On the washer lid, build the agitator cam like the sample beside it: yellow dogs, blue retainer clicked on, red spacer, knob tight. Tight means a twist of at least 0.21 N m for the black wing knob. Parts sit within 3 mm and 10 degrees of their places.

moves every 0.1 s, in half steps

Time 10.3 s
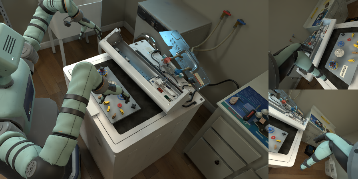C551 R496657360500600500598500520081t513490603i518589604m503590605e456638287 L458659460500600500402500480081t513510603i518411604m503410605e392650506

R499498499 L499498499
R497496497
R496492498
R496486498e496486501 Le499494501
R496482498e492478500 Le494490503
R496478498e492474500 L496498498e491486502
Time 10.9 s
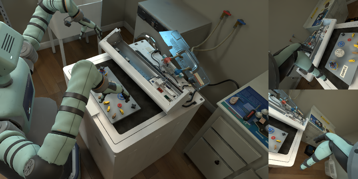C551 R496655360500600500598500520081t513490603i518589604m503590605e454635287 L458659460500600500402500480081t513510603i518411604m503410605e391649506

R496476498e493476501 Le494486503
R497470500e493470501 Le491484502
R499468499e493468501 Le491482502
R499466499e493464501 Le490478504
R499464499e493462501 Le490476504
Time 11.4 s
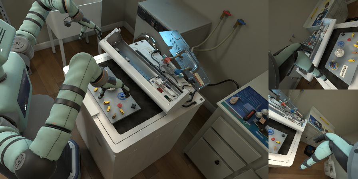C551 R495647360500600500598500520081t513490603i518589604m503590605e452626287 L458660460500600500402500479081t513510603i518411604m503410605e388643507

R497460497e491458502 Le489474502
R497460497e491458502 Le490474504
R499458499e491456502 Le491474502
R500456500e493456504 Le491474502
R499454499e493458504 Le494474503
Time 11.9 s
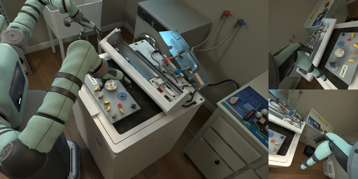C551 R495636360500600500598500520081t513490603i518589604m503590605e449613287 L458660460500600500402500480081t513510603i518411604m503410605e385636507

R499454499e494458503 Le494474503
R499456499e494456503 Le494474503
R499456499e494456503 Le494474503
R497456500e494456503 Le496474501
R497458500e496458501 Le497476503
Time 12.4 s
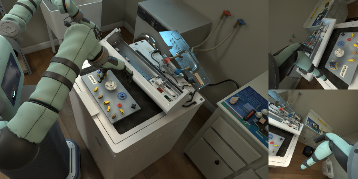C551 R495624360500600500598500520081t513490603i518589604m503590605e447601288 L458660460500600500402500480081t513510603i518411604m503410605e383628508

R499460499e497458500 Le497476503
R500464497e496458498 Le499474501
R497468497e497462497 Le499476501
R497470497e499466499 L497496497e500478503
R499472499e500470500 Le500482503
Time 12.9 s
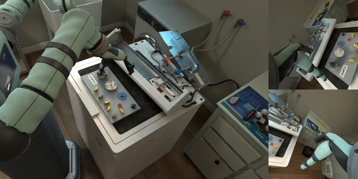C551 R496614360500600500598500520081t513490603i518589604m503590605e446590288 L458660460500600500402500480081t513510603i518411604m503410605e382621508

R499476499e499476501 Le501488501
R499480499e499482501 Le501492501
R497482497e499486501
R497486497e499488501 L499494499
hold
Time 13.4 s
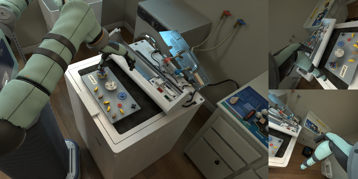C551 R496610360500600500598500520081t513490603i518589604m503590605e446585288 L458660460500600500402500480081t513510603i518411604m503410605e382619509

hold
hold
hold
hold
B501496495
B504484483
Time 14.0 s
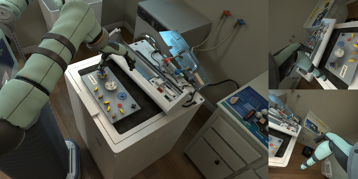C551 R496610360500600500598500520081t513490603i518589604m503590605e445585287 L458660460500600500402500480081t513510603i518411604m503410605e383619508

B508470469
B511458456
B512450447
B512446444
B512448446
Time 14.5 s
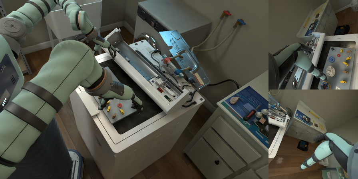C551 R502611315499600500600501503081t513490603i518589604m503590605e438585253 L482660420499600500400499497081t513510603i518411604m503410605e416619482

B511455453
B509466464
B505481479
hold
hold
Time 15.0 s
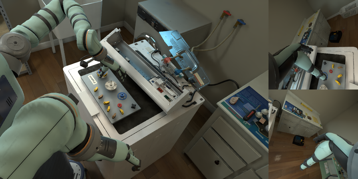C551 R499610287500600500600500492081t513490603i518589604m503590605e431584234 L491659393500600501400500508081t513510603i518411604m503410605e431618463

hold
hold
hold
hold
hold
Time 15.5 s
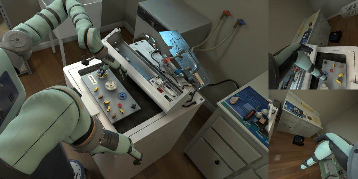C551 R500610288500600500600500492081t513490603i518589604m503590605e431585233 L492660395500600500400500508081t513510603i518411604m503410605e433619463

hold
hold
L497498508
hold
Li499500500m500510501
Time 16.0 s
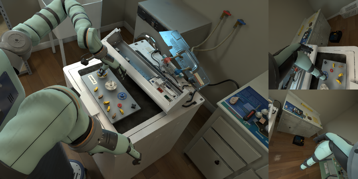C551 R500610289500600500600500492081t513490603i518589604m503590605e431585234 L491660396500600500400500508081t513510603i518411604m503410605e433619463

Li497500500m500537490
L497496494i496500500m501549469
Li496500500m502536462
Lm501516472
hold
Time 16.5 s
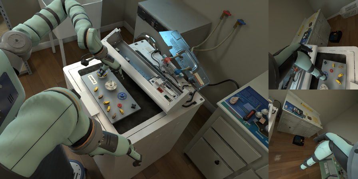C551 R500610288500600500600500492081t513490603i518589604m503590605e431585233 L491659395500600500400500508061t513510603i513412604m505462569e433619463

Lm500502494
Lm500500496
L499498499t500495501i500505501
L497502497t500490501i500511501
L496510501497500500500t500487501i500512501
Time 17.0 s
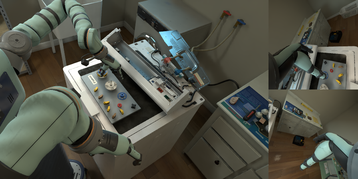C551 R500610289500600500600500492081t513490603i518589604m503590605e431585234 L492660395500600500400500508052t513505604i513419606m505463563e433619463

L495524507494500500500t500487500i500508499
L495540510493500501500t500488500i500508499
L495556513490500501500t500488500i500510500
L494564514487500501500t500488500i500512500
L494566514487500501500t500490500i500511500
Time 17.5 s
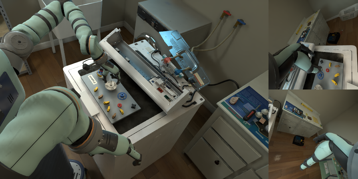C551 R500610289500600500600500492081t513490603i518589604m503590605e431585233 L491673398499600492400499508025t513486605i513435606m505463563e428623466

L494566514489500499500t500493500i500506500
L495568515489500499500t500498500i500504500
L494568514487500501500t500499499i500504499
L494568514487500501500t501488497i502514496m500500498
L495566515487500501500t500498500i500503500m500500499
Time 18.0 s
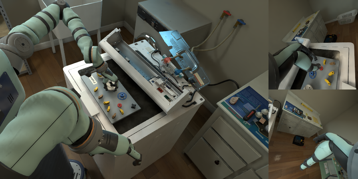C551 R500610289500600500600500492081t513490603i518589604m503590605e431585234 L490693401498598480400500508011t513478604i514446604m505463562e423630469

L494566514487500501500t501491498i501508498m500500498
L494568514487500501500t499505501i498493501m500500501
L494568514489498499500i499493501
L494566514489498499500
L494566514487500501500
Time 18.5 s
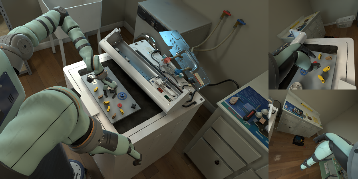C551 R500610289500600500600500492081t513490603i518589604m503590605e431585234 L489712405497595468400500508013t513478604i513443605m505463562e419640469

L495560513489500499500
L495548510492500500500
L495534507494500500500
L497518503497500500500
L497506500
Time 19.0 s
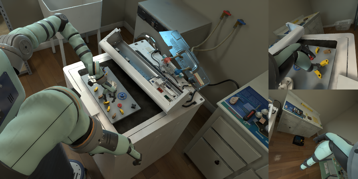C551 R500610289500600500600500492081t513490603i518589604m503590605e431585234 L488725408497592461400500508014t513479604i513442605m505463563e418647469

hold
L499496499
hold
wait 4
L497494497
hold
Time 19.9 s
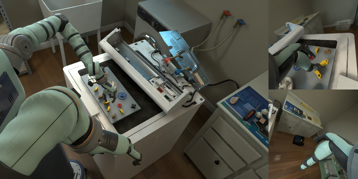C551 R500610289500600500600500492081t513490603i518589604m503590605e431585234 L488725408497592461400500508014t513479604i513442605m505463563e418648469

hold
L496500496
L496506493500498500500
L498516489
L498526486
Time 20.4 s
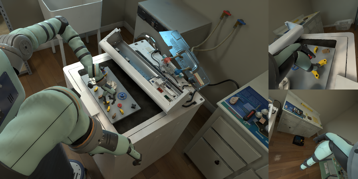C551 R500610289500600500600500492081t513490603i518589604m503590605e431585234 L488728406497592461400500507014t513479604i513442605m505463563e418650468

L497530484
L497528484t500498500i500502500
L498518489t500495500i500504500
L497508494i500504500
Lt500496500i500504500
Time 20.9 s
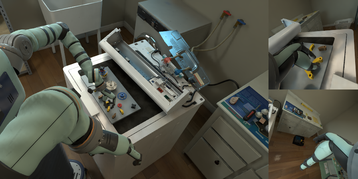C551 R500610289500600500600500492081t513490603i518589604m503590605e431585234 L488734403497592461400500507008t513475604i513446605m505463563e418658466

Lt500497500i500504500
Lt500497500i500505500
Lt500496500i500505500
Lt500496500i501505500
Lt500498499i500503499
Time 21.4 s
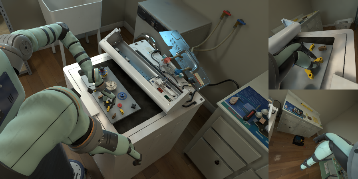C551 R500610289500600500600500492081t513490603i518589604m503590605e431585234 L488733403497592461400500507003t513472605i513450606m505463563e418658466

Lt500493498i501508497m500500498
Lt501488496i502512495m500500497
Lt501487495i502512495
Lt502486495i502512495m500500497
hold
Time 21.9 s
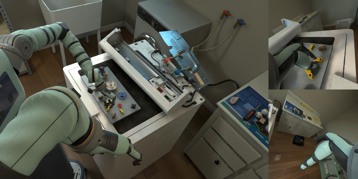C551 R500610289500600500600500492081t513490603i518589604m503590605e431585234 L488734403497592461400500507002t513471604i513452605m505463559e418658466

Lm500500497e487516498
Le469540493
L497498497e460554488
Lm500500498e456562481
Le452568474
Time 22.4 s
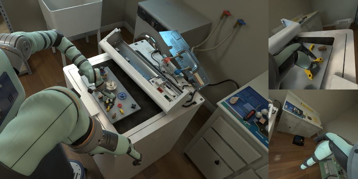C551 R500610289500600500600500492081t513490603i518589604m503590605e431585233 L488733403497592461400500508002t513471604i513452605m505463556e410668463

Le451574464
L497496500t502487496m500500498e462558467
L497492500e482528484
L499482499
L499468501m500499498
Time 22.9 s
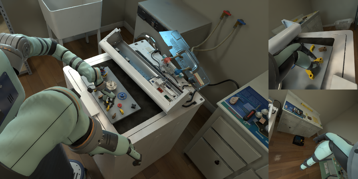C551 R500610289500600500600500492081t513490603i518589604m503590605e431585234 L488731403497592461400500507002t513471604i513452605m505463554e402679458

L501454513500504500500
L504448529500510500500
L509452554500518500500
L514462581499526501500e518424535
L519474601499532501500e515450519
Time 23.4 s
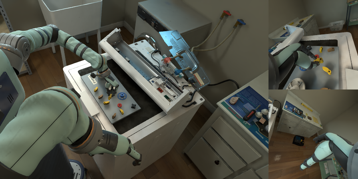C551 R500610289500600500600500492081t513490603i518589604m503590605e431585234 L490720418490592462403499523002t513471604i513452605m505462552e406663466

L522484610500534500500e518486502
L519494599499532499500
L513502577499528499500
L506508551500520500500
L502514526
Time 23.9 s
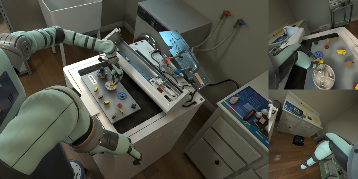C551 R500610289500600500600500492081t513490603i518589604m503590605e431585234 L494721440482592464411500546002t513471604i513452605m505462552e412664465

L500516508503504500500
L497510500
L497504497
hold
hold
hold
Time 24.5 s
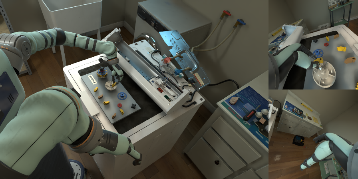C551 R500610289500600500600500492081t513490603i518589604m503590605e431585234 L494723441481592466412500547002t513471604i513452605m505462552e413666464

hold
hold
L499496499500498500500
hold
L497500500500498500500
L497502500
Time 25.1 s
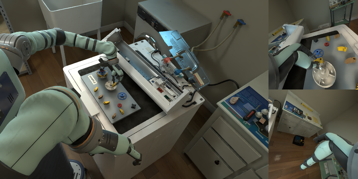C551 R500610289500600500600500492081t513490603i518589604m503590605e431585234 L494724441482592465411500546002t513471604i513452605m505462552e413666464

L497506497500498500500
L497508497
L497510500
L499510499
L497508497
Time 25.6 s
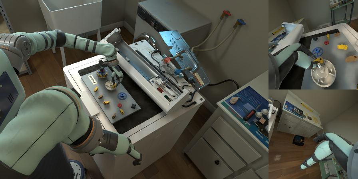C551 R500610289500600500600500492081t513490603i518589604m503590605e431585234 L494727441482592465411500545002t513471604i513452605m505462552e413668463

L497506497
L499502499
L499498499
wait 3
Lt501493498i501506498
Lt501500500i500501500
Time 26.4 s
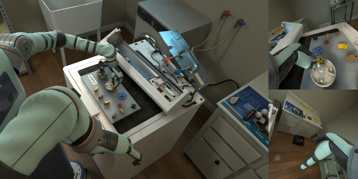C551 R500610289500600500600500492081t513490603i518589604m503590605e431585234 L494728441482592465411500545002t513471604i513452605m505462552e413669462

Lt500501500i500499500
Lt500502500i500499500
Lt500502500i500498500
Lt500502500i500497500
Lt500503500
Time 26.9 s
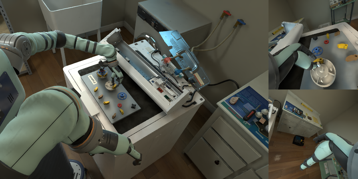C551 R500610289500600500600500492081t513490603i518589604m503590605e431585234 L494728441482592465411500545007t513474604i513449605m505462552e413669462

Lt500502500
hold
hold
Lt500502500
L499496499
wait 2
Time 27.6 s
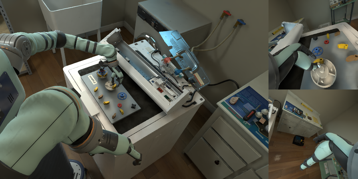C551 R500610289500600500600500492081t513490603i518589604m503590605e431585233 L495728441482592465411500545009t513476604i513447605m505462552e413669462

L499492499
L499488499
L497480497i499499500m500500501
L497466497t500499500m500500502
L497458494499502499500t500502500i500496500m500501503
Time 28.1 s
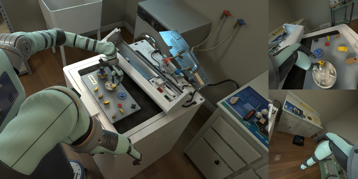C551 R500610289500600500600500492081t513490603i518589604m503590605e431585234 L495723441482592465411500546010t513477604i513446605m505462554e413666463

L496460490499506499500m500501505
L493472474500518500500m500503505
L490486450500536500500m500501505
L487498429500552500500m500500504
L483508413500566500500m500499503
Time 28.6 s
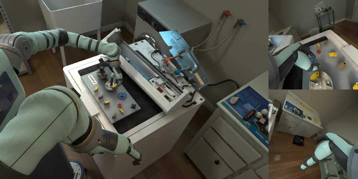C551 R500610289500600500600500492081t513490603i518589604m503590605e431585234 L493719431474592471425500567013t512479604i513443605m505464560e417665463

L483516410500566500500
L484522420500558500500
L486520443500542500500m500500501
L490510468500524500500
L494504487500510500500
